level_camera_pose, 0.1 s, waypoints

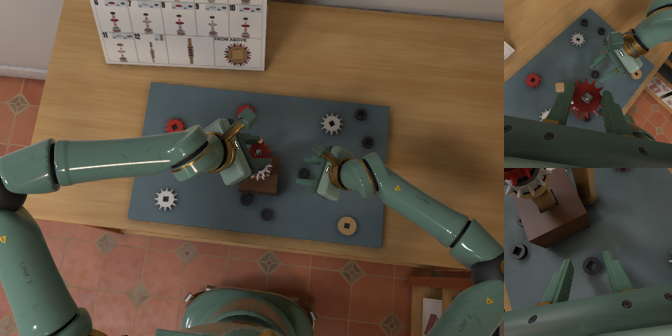R 107 1067 230, -52 82 22, 35 -2 93, 43. L -4 866 228, 52 82 23, 41 -1 -91, 39. Base. Camera 1125, -2 98 22, 100 2 0
R527767307448582522535498593043 L499717307552582523541499409039 B500500500

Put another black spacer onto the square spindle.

R527768307447582522537498593043 L499718307552582523541499409001
